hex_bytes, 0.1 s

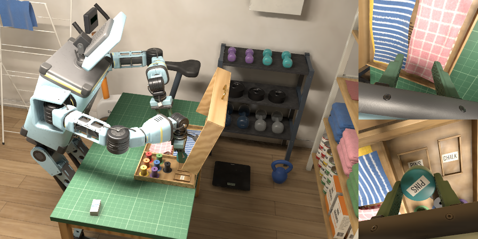R 66 1193 1391, 11 99 -1, -17 1 -99, 53. L -22 1125 1619, 25 97 -3, -95 25 16, 50. Base. Camera 1280, 3 57 82, 100 -4 0

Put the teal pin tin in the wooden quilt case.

8217F583880080080089A8008008008008008008B7800800800
